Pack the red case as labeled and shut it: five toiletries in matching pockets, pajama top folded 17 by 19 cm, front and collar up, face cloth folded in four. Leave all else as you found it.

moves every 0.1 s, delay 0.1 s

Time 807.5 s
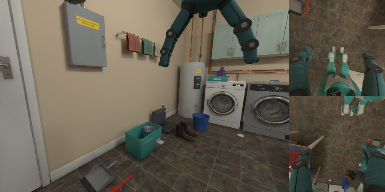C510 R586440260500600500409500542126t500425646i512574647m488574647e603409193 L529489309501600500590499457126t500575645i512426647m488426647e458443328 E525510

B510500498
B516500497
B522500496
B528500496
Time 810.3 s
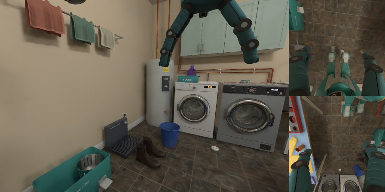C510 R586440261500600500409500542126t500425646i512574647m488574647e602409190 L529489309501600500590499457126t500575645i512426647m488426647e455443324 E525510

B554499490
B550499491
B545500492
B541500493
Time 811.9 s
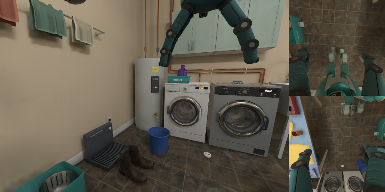C510 R586440261500600500409500542126t500425646i512574647m488574647e603409193 L529489309501600500590499457126t500575645i512426647m488426647e457443328 E525510

hold
hold
B501500498
B503501493
B506502487
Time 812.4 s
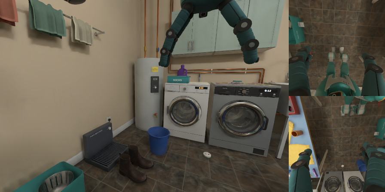C510 R586440260500600501409500542126t500425646i512574647m488574647e603409193 L529489309501600500590499457126t500575645i512426647m488426647e457443328 E525510

B509502480
B512503473
B514503466
B517504460
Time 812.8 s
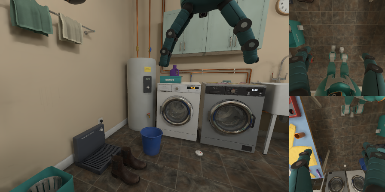C510 R586440260500600501409500542126t500425646i512574647m488574647e603409193 L529489309501600500590499457126t500575645i512426647m488426647e457443328 E525510

B520504454
B522505449
B524505444
B527506439
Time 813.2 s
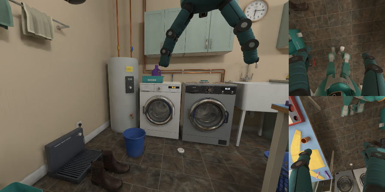C510 R586440260500600501409500542126t500425646i512574647m488574647e603409193 L529489309501600500590499457126t500575645i512426647m488426647e457443328 E525510

B529506434
B530506429
B532506426
B534507423
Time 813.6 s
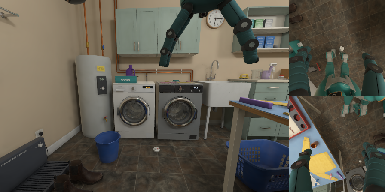C510 R586440260500600501409500542126t500425646i512574647m488574647e603409193 L529489309501600500590499457126t500575645i512426647m488426647e457443328 E525510

B535507421
B535507419
B536506417
B537506416
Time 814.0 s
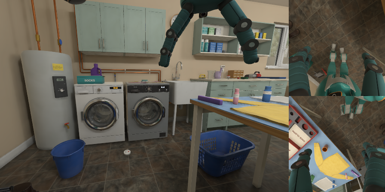C510 R586440260500600501409500542126t500425646i512574647m488574647e603409193 L529489309501600500590499457126t500575645i512426647m488426647e458443328 E525510

B537507415
B536507416
B536507416
B536507418
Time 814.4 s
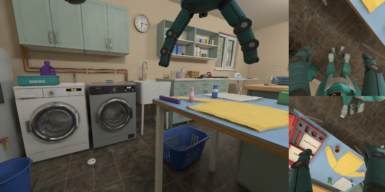C510 R586440260500600501409500542126t500425646i512574647m488574647e603409193 L529489309501600500590499457126t500575645i512426647m488426647e458443328 E525510

B535507419
B534506422
B533506424
B532506428
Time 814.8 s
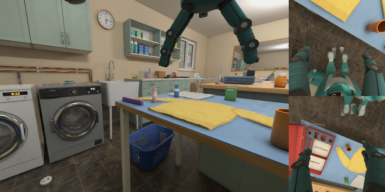C510 R586440260500600501409500542126t500425646i512574647m488574647e603409193 L529489309501600500590499457126t500575645i512426647m488426647e457443328 E525510

B530506432
B528506436
B525506440
B523505445
